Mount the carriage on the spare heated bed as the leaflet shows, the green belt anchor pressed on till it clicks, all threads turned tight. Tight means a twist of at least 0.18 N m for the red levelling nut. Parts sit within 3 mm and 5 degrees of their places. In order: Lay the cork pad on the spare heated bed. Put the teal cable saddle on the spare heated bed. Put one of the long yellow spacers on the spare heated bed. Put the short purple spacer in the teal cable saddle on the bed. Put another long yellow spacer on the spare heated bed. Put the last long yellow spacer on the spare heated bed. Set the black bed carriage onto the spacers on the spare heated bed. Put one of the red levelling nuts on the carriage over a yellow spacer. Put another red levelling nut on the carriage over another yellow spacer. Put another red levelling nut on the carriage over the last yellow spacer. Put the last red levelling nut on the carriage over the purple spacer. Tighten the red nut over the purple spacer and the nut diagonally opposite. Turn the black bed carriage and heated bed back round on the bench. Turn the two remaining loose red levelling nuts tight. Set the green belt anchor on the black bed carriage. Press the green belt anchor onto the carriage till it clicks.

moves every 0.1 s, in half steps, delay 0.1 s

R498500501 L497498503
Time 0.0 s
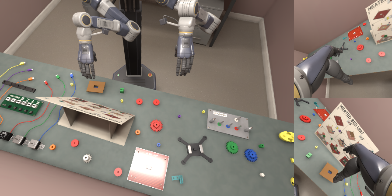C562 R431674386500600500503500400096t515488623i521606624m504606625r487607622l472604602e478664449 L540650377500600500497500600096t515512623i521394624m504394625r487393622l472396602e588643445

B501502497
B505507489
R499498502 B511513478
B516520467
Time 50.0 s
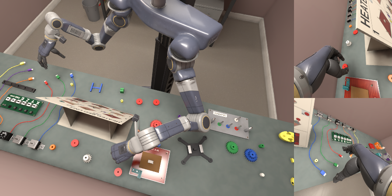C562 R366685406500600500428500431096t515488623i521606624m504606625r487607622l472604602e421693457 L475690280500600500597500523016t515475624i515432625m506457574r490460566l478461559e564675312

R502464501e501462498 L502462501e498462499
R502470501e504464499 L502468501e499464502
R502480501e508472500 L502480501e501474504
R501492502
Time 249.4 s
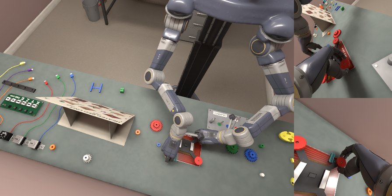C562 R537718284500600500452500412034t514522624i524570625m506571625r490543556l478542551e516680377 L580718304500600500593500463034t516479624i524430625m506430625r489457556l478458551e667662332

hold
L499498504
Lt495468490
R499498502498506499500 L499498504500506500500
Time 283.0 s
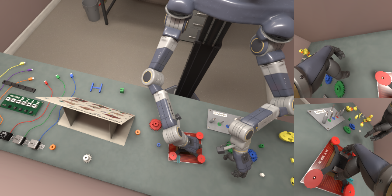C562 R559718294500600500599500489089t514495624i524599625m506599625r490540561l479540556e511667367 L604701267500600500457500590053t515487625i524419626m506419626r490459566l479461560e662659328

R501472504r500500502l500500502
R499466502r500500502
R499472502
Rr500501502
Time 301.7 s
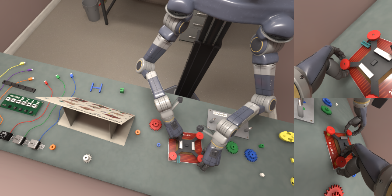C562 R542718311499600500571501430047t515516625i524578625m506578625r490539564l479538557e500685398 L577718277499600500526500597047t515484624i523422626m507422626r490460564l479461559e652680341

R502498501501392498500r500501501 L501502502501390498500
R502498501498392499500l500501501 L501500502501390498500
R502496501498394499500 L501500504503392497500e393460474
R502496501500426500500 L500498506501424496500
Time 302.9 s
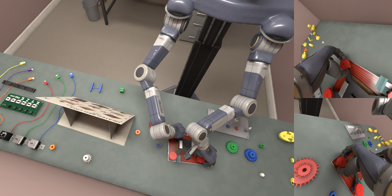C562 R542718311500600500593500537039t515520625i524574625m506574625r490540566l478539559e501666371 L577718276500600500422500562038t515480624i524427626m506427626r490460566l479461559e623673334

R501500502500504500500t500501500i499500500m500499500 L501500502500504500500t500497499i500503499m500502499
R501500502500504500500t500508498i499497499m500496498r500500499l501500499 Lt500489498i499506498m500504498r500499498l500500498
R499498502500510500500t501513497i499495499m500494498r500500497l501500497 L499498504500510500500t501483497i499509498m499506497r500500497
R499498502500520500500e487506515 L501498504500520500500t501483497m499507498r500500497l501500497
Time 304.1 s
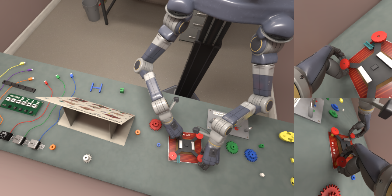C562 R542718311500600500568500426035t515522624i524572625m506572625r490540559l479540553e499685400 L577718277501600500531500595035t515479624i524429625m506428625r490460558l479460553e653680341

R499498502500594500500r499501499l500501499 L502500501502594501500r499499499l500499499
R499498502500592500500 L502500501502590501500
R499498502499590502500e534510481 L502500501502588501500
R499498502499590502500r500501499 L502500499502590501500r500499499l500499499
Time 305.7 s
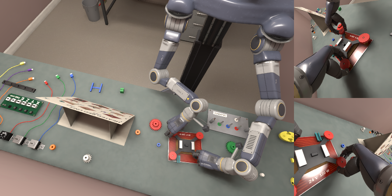C562 R542718311500600500415500447036t516521624i524572625m506572625r490542556l478541551e521689387 L577718277500600499588500453036t516479624i524428625m507428625r490458556l478458551e642659323

R498496499500476500500t500498500i500503500m500503500 L501496502502476501500t500503500i500497500m500497500
R498498499500444500500t499497500i500504500m500504500 L501498502501444498500t501503500i500496500m500496500e554526523
R499500502500414500500i500503500 L501500504499414498500t501504500i500497500m500497500
R501498504500404500500t499499500m500502500 L498498506500404500500
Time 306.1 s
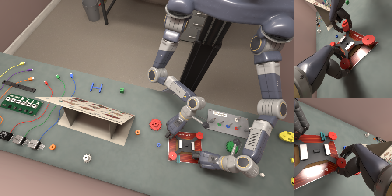C562 R542718310500600500430500429043t517517624i524575625m506575625r490542556l478541551e518690392 L577718276501600500597499475042t516482624i524424626m507424626r490458556l478458551e649662326

R501498504498404499500e468510555 L496496505499406502500m500499500e532562557
R499498502499404498500m500501500r500500503l500499502 L497496503499406502500t499500500r500502503l500500503e505566557
R498500501501406498500i500501500r500499504l500498505 L498498501500404500500t499500500r500502506l500501504
R499500502500406500500r500497504 L498498499500404500500r500501505l501503506
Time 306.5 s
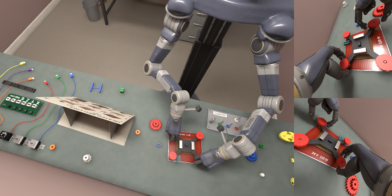C562 R542718311500600500495500400046t516516624i524577625m506577625r490542557l478541552e511692404 L577718277500600500589500545047t516484624i524423626m507422626r490458557l478458552e658675338

R501500502498404499500r500499505 L499498502500404500500l500502503
R499498502501400498500t499500500r500500505l501500502 L501500502500402500500r500500502l500500502
R499498502502396499500 L499500502501398498500r500500502l500500502
R499498502501394498500r500500502l501500502 L499500502501394498500r500500502e423496479
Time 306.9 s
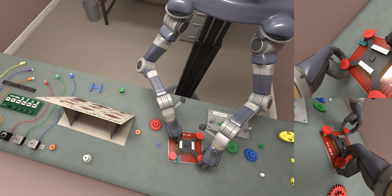C562 R542718311499600500570501429046t515516624i524577625m506577625r490541564l478539557e497682397 L577718277499600500528500596047t515484624i524423626m507422626r490460562l478460557e648683344

R500498500501394498500l500500502 L501502502501392498500r500500502
R502496501501392498500r500500501 L502500501501390498500r500500502l501500501
R504496501501392498500l500500501 L501500502501390496500r500500502e398460465
R502496501498402499500 L501498504501402496500l501501501
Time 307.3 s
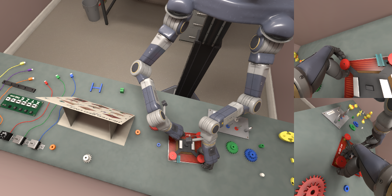C562 R542718311499600500600501492046t515516624i524577625m506577625r490540566l478539559e496672382 L577718276498600500458500591047t515484624i524423626m507422626r490460565l478460559e634681340

R502496501498442499500 L500496506501442498500
hold
R501498504500498500500
L501498504500500500500
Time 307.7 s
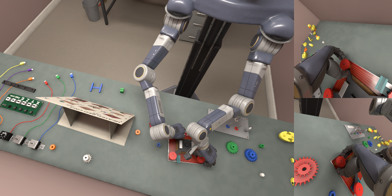C562 R542718310500600500593500537046t515516624i524577625m506577625r490541566l478539559e501665371 L577718277500600500421500562047t515484624i524423626m507422626r490460566l479461560e622675336

R501500502
hold
hold
Rt500501500i500499500m501499500 Lt500499500i500501500m500502500
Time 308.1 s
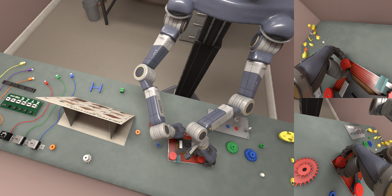C562 R542718311500600500593500538046t515516624i524577625m506577625r490541566l478539559e501665371 L577718277500600500421500562047t515484624i524423626m507422626r490460566l479461560e622675336

R501500504t500505500i500495500m501495500 L500498500500502500500t500495500i500505500m500506500
R500500506500502500500t500505500m500495500 L501500498
R501500504500504500500t500505500i500495500m500495500 L501500498500502500500t500495500i500506500m500506500
R501500502500504500500t500501500i500495500m500501500 L502498501500504500500t500501500i500506500m500501500
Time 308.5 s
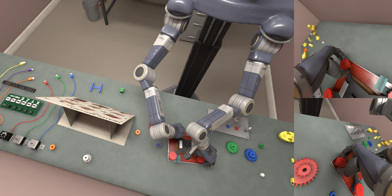C562 R542718311500600500593500537039t515520625i524573625m506574625r490541566l478539559e500665371 L577718276500600500422500563039t515481624i524427626m507427626r490460566l479461560e621675336

R501498502500504500500i499500500m500499500 L501498502500504500500i500503500
R499498502500504500500t501508499i499498500m500496499r500500499l500500499 L499500502500504500500t500493499i499502499m500504498r500500499l500500499
R499500502500512500500t501514497i499495499m500493498r500500497l501500497 L499500502500512500500t500485497i499505498m500507497r500500497l500500497
R501500502500528500500t501511498m500495499 L501498502500528500500
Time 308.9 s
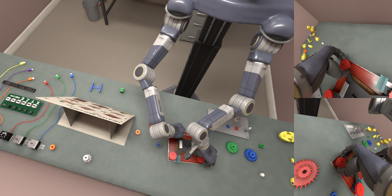C562 R542718311500600500594500534038t515520625i524572626m506573625r490541566l478539559e500666372 L577718276500600500424500565038t515481624i524429626m507428626r490460566l479461560e622675336

R501500502499560502500t501511498i499494499m500494499r500500497l501501497e473530551 L501498502500560500500i499506499r500500497l501500497
R501500502499590502500r500500497 L501498502500590500500t500488498r500500497e584530519
R501500502500604500500t501512498m499493498r500500497l500500498 L501498502500604500500t501487498m499507499r500500497l501499498
R499500502500606500500t502514497i499493498r500500497l500500498 L501498502500606500500t500486498i499507499r500500497l500500498
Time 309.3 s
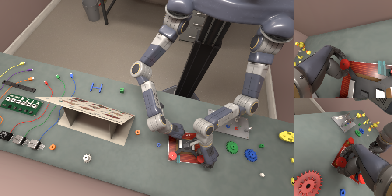C562 R542718311499600500600501492036t515521624i524572626m507573625r490541562l479540555e495672383 L577718276500600500458500591036t515480624i524429625m507429625r490460562l479461556e634680339

R499500502500606500500t502516496i499492498m500492497l500500498 L501498502499606502500t500485497i499508498m500508498l500500498e579508522
R500498500500606500500r500501497l500501498 L502500501499606502500t499483496i499509498m500509497r500499497l500500498
R502498501500602500500l500501498 L502498501500602500500l500499498
R500498500500598500500r500501498 L502498501500598500500
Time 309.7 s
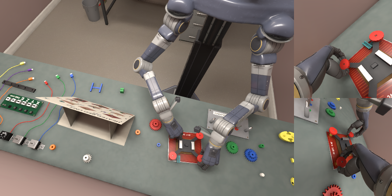C562 R542718311500600501563500422035t515522624i524572625m506573625r490541559l479540553e498685400 L577718277500600500537500593035t516479624i524429625m506429625r490460559l479461553e651682344

R499498502499596502500 L504500499501594502500r499499499l500499499
R499498502499594502500 L504500499501592502500
R499498502499594502500r499501499l500501499 L504500499500594500500
R498498501499596502500e528496450 L502498499500596500500r500499499l500499499
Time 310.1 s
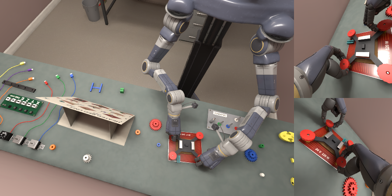C562 R543718311501600500486500401035t515522624i524572625m507573625r490542557l478541551e513693403 L577718277500600500593500537035t516479624i524429625m506429625r490459557l478459552e656674336

R498498501500596500500 L502498499502596501500
R498498501500596500500 L503498497502596501500
R498498501500588500500 L501498498500588500500
R498498501499554502500 L500496500500552500500t498485496i499510498r500499500
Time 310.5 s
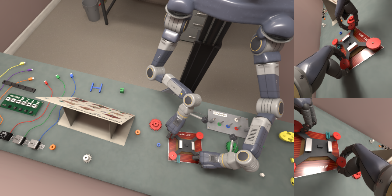C562 R543718311500600500430500428036t516522624i524572625m507573625r490542556l478542551e518691393 L577718277500600500597500474035t516478624i524429625m506428625r490458556l478458551e647665327

hold
R499496504
Rt499516496r500501500
Rt499511498i499494499m499495499 Lt499489498i499507499m500507498
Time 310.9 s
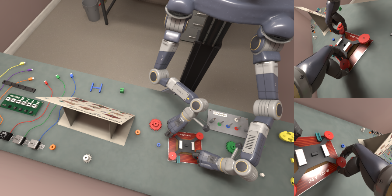C562 R543718311499600499415499447036t516522624i524572625m507572625r490542556l478542551e521689387 L577718276500600499588500453035t515479624i524429625m506428625r490457556l478458551e641661324

Rt500503500i500498500m500498500r500500499 Lt500497500i500502500m500502500
R497498503501494498500t500499500i500501500m500501500r500499500 L501496502501494498500t500501500i500499500m500499500
R498498501501486498500t500498500i500502500m500502500 L500496500501486498500t500502500i500498500m500498500
R498498499500472500500t500497500i500504500m500504500 L500498500500474500500t500503500i500497500m500497500e523508506
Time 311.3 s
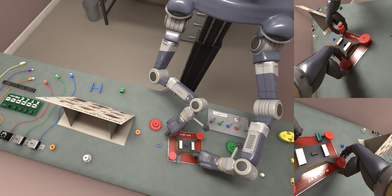C562 R542718311500600500417500445039t516519624i524573625m506573625r490542556l478542550e521689388 L577718276500600499590500455038t515480624i524427626m506426626r490457556l478458551e641661324

R498498499500440500500i500504500e468510539 L499500502500442500500t500504500i500496500m500497500
R499500502500412500500t500498500 L501500502501412498500t500503500
R501498504500402500500 L498498506502402501500i500498500m500498500r500501501l500500501e549566561
R501498504500400500500 L496496505499402502500r500502503l500501504e516576571
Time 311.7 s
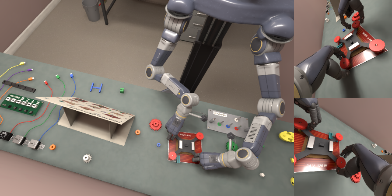C562 R542718311500600501462501407046t516516624i524577625m507577625r490542556l478542551e514692400 L577719276501600500599499513046t515484624i524423626m506423626r490457556l478458551e654671334

R499498502498402499500t499500500r500499502l500500503 L497496503499402502500m500499499r500503504l500501503
R499500502499402498500m500501500r500499506l500499503e448482515 L499496502500402500500r500501506l501502505
R500500500501402498500t499500500r500499505l501498506 L500498500500402500500i499500500l500500503
R498498499500402500500l500499503 L498500499500400500500r500501503l500500503
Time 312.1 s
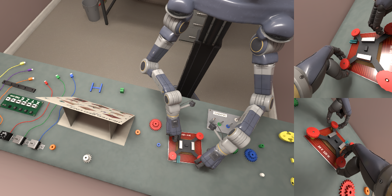C562 R542718311499600500526501404046t516516624i524577625m507577625r490541560l478541553e507691404 L577718276500600500571500570047t515484624i524423626m506422625r490460562l478460556e654681343

R499498502501400498500r500500502l501498503 L499500502501400498500r500500502
R499500502501396498500r500500502l501499503 L499500504501396498500r500500502
R499498502501394498500r500500502l501499503 L501500502501392498500r500500502l501500501
R502496501501392498500r500500502 L501500502501392498500
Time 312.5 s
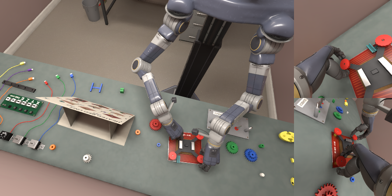C562 R542719311499600500586501449047t515516624i524577625m507578625r490541563l479539558e495680395 L577718276499600500501500600047t515484624i523423626m506422625r490460565l478460558e644685346

R504496501501392498500r500500502 L501500502501392496500r500500501e409462460
R502496501499392498500 L501500502501392496500l500501501
R502496501498412499500r500500501 L499496504501412498500
R504496501498456499500 L498496508501454498500
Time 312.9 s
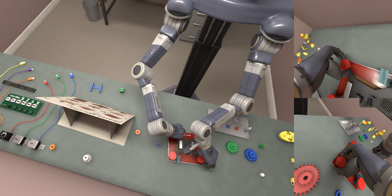C562 R542718311500600500596500527047t515516624i524577625m507578625r490540565l479539559e497667375 L577718276499600500429500571047t515484624i523423626m506422625r490460566l479460559e625679339

R501498502500488500500
hold
hold
R501500504500502500500t500505500i500495500m500495500 L501500498500502500500t500495500i500506499m500505500
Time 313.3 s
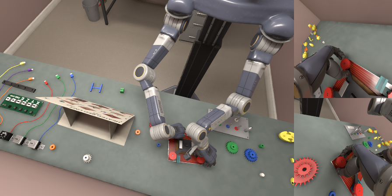C562 R542718311500600500593500538047t515516624i524577625m507578625r490540566l479539559e500664370 L577718276500600500421500562047t515484624i523423626m506422625r490460566l478461559e619676338

R503502505500504500500 L501500498500504500500
R503500505499504502500t500505500i500495500m500495500 L502500501i500505500m500504500
R501498504499504502500t500504500i500495500m500495500 L501500502500502500500t500501500i500504500m500504500
Rt500501500i499499500m500499500 L501498502500504500500i500498500m500504500
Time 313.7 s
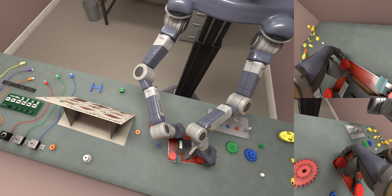C562 R542718311500600500593500536038t515520625i524572625m507573625r490540566l479539559e500665371 L577718276500600500422500563039t515481624i524428625m506427625r490460566l478461559e620676338

R499500502500504500500t501507499i499497500m500497499r500500499l500500499 L501500502500506500500t500499500i500501500m501500500
R499500502500514500500t501514497i499494499m500494498r500500497l500500497 L501500504500514500500t500492499i500504499m500502499r500500499l501500499
R499498502500528500500t502518496i499492498m499492497l501500497 L501498504500526500500t501487498i499507499m500504498r500500497l501500497
R499500502500560500500r500500497e473530551 L501498502499558502500t500490499i499505499e557524512
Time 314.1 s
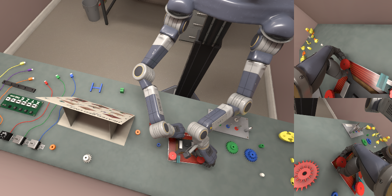C562 R542718311500600500596500528036t515521624i524572626m507573625r490540564l479539557e499666373 L577718276500600500428500569037t516480624i524428625m506428625r490460566l479461559e621677339

R501500502500590500500t502518496i499490498m500490497r500500497l501501497 L501498502499590502500t500490498i499506499m500505499r500500497l501500497
R501498502498604499500 L503498503500604500500t500488498r500500497
R499500502499606502500r500500497l500500498 L501500502500606500500t500487498i500508499m500506499r500500497l500500498
R499500502500606500500r500501497l500500498e510550575 L501500502500606500500t499485497i499509498m500507498r500500497l500500498e573512522
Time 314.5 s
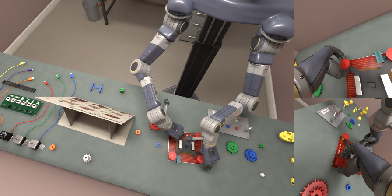C562 R542718311500600500593500462035t515522624i524572626m507573625r490540560l479540554e494675388 L577718276500600500487500599036t516479624i523428625m506428625r490460562l479461555e636684344

R499500502500606500500 L501498502500606500500r500500497l500500498
R501498502500602500500 L501500502500602500500r500499497l500499498
R501498502500598500500t502517496r500501498l500501499 L502500501499598502500l500499498
R499498502500596500500 L502498501501596502500
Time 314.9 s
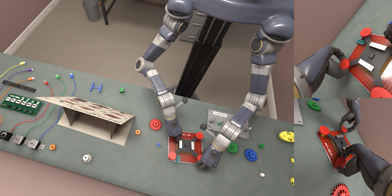C562 R542718311500600500539500408035t515522624i524571626m507573625r490541558l479540552e500686403 L577718277501600500561500579035t515479624i523429625m506428625r490460558l479460552e650685347

R499498502499596502500 L504500501502596501500r499499499l500499499
R499500502499598502500r499501499l500501499 L504500499502598501500
R499500502500602500500e534496445 L502500499502600501500
R499498502502602501500 L502500499500600500500r500498499l500499499
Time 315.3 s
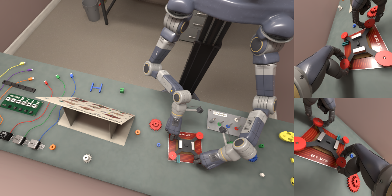C562 R543718311501600500467500406035t515522624i524572626m507573625r490542556l478541551e512692403 L577718276501600500598499518035t515479624i523428625m506428625r490459557l478459551e653676338

R498498501501598502500 L502500499500598500500
R499498502499582502500 L502498501502582501500
R499498502500544500500 L502496501502544501500
R499498502500512500500
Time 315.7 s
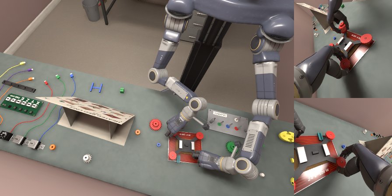C562 R543718311500600500416500445035t516522624i524571626m507572625r490543556l478542551e520689388 L577718276500600500589500455035t516478624i524428625m506428625r490457556l478458550e641663326

hold
R499498504500500500500
Rt500511498i499494499m499495499 Lt500492498i500506499m500505499
R499498502500498500500t500502500i500499500m500499500 Lt500499500i500501500m500501500
R499498502500494500500t500499500i500501500m500501500 L501498502500494500500t500501500i500499500m500499500
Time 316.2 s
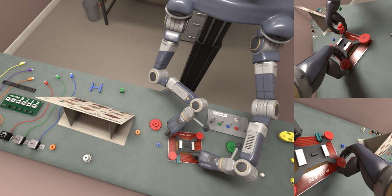C562 R543718311500600500415500447036t516521624i524571626m506572625r490543556l478542551e520689387 L577718276500600500588500453036t515479624i524428625m506428625r490457556l478458550e639662325

R499498502500486500500t500498500i500503500m500502500 L501496504500486500500t500502500i500498500m500498500
R499498502500466500500t500497500i500504500m500504500e480504521 L501498504501466498500t500504500i500497500m500497500e532518513
R499500502500432500500t499496500i500506500m500505500r500499501l500499501 L501500502501432498500i500497500m500497500
R499500502500406500500i500504500m500503500r500497503 L501500502501406498500
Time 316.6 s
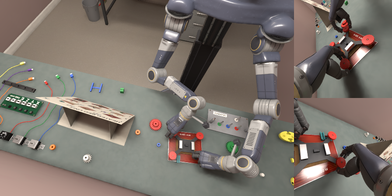C562 R542718311500600500428500431043t517517625i524575626m507575625r490542556l478541551e518689389 L577718276501600499596499472043t515482624i524424625m507424625r490457556l478458550e644665327

R501498504500398500500t499499500r500498506l501498505e463512565 L498496506500398500500
R501496502498400499500l501499504 L496496505499400502500
R500498500498404499500 L498496501499404502500t500501500r500501501l500501501
R498500499501406498500i499500500r500500502l500500502e446478508 L498498501499406502500r500503503l501503503
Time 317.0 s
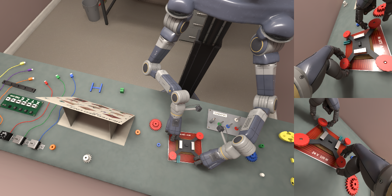C562 R543718311499600500495500400048t516515625i524578626m507577625r490540562l478539555e510692403 L577718277500600500589500545045t515483624i524423625m507423625r490457556l478458550e655677339

R498500501501404498500r500500502 L498498501500404500500r500502506l500501504
R498498501500404500500r500500502l500500502 L498498501500402500500i500499500l501502504
R499500502500400500500r500500502 L499500502501400498500r500500503l501501505
R499500502501394498500r500500502l501500502 L502500501501396498500r500500502e438498485
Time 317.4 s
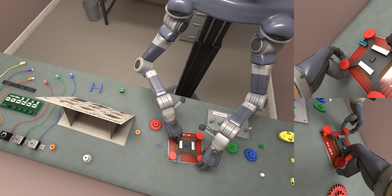C562 R542718311499600500563501422047t516516625i523578626m507577625r490540564l478539558e499685401 L577718277499600500537500593046t515484624i524422625m507423625r490460562l479461555e650684346

R500496500501392498500 L502500501501392498500r500500502l500499503
R502496501501392498500 L502500501501390498500r500500502l500500502
R504496501501392498500 L501500502501390498500r500500502e406462464
R502496501500392500500 L501498502501392498500r500500502
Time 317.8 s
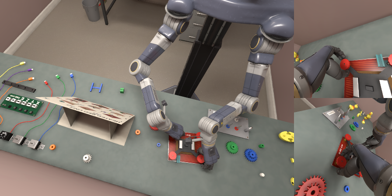C562 R542719311499600500600501492047t516516625i523578626m507577625r490540566l479539559e493673385 L577718276499600500458500591046t515484624i524422625m507423625r490460564l479461559e635683342

R502496501500422500500 L501496504501420498500
R504496501501466498500 L500498506501464498500
hold
L501496504
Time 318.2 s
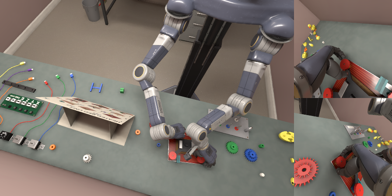C562 R542718311501600500593499538047t516516625i523578626m507577625r490540566l479539559e500663371 L577718276500600500421500561046t515484624i524422625m507423625r490460566l479461560e620676338

Rt499501500i500498500m500499500 Lt500499500i500501500m500501500
Rt499505500i500494500m500495500 Lt500495500i500505500m500505500
R501500504499502502500t500505500m500495500 L500500500500502500500m500505500
Rt500505500i500494500m500495500 L500498500500504500500t500496500i500505500m500505500
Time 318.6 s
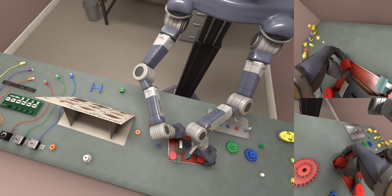C562 R542718311500600500593500537041t515518625i523574626m507574625r490540566l479539559e500663370 L577718277500600500421500562041t515481624i524425625m507426625r490460566l479461560e620676338

R499498504500504500500t500505500i500493500m500498500 L502498501500504500500t500501500i500505500m500501500
Rt500504499i500497499m500498499 L501498502500504500500i500505500
R499500502500504500500t501510498i500494498m500494498r500500498l500500498 L499498502t500495499i499501499m500503499
R499500502500510500500t502516496i499491497m499491497r500500497 L499498502500508500500t500487498i499503499m500506498r500500497l500499498
